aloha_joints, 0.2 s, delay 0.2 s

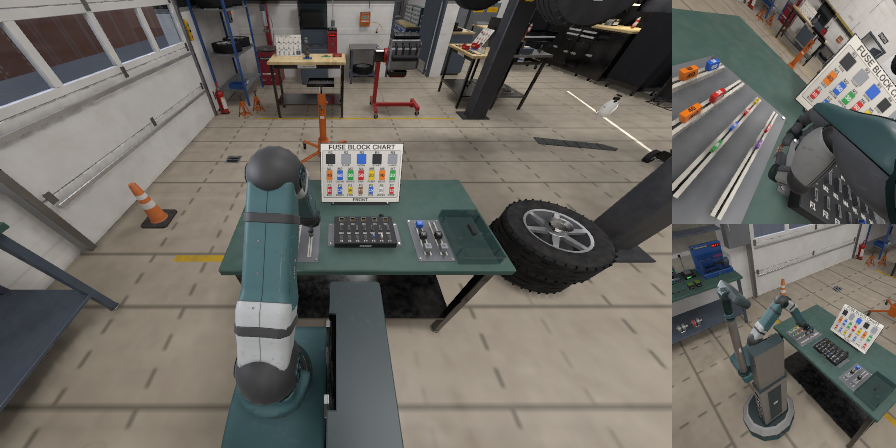R joints 93 39 113 -9 0, 42 -555 88, 0 0 -100, -6 -100 0, 6, tips 18 32 107, 18 61 108, 6 44 64. Torso joints 745. Base. Head -90 47. Camera -60 93 817, 0 -69 -73, -100 0 0
[1.631, 0.672, 1.977, -0.154, -0.003, 0.06, 0.018, 0.032, 0.107, 0.018, 0.061, 0.108, 0.006, 0.044, 0.064, 0.745, 0.000, 0.000, 0.000, -1.570, 0.814]

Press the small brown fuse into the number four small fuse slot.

[1.633, 0.673, 1.977, -0.154, -0.005, 0.00, 0.018, 0.036, 0.104, 0.019, 0.056, 0.106, 0.006, 0.044, 0.063, 0.745, -0.039, 0.000, 0.000, -1.570, 0.814]
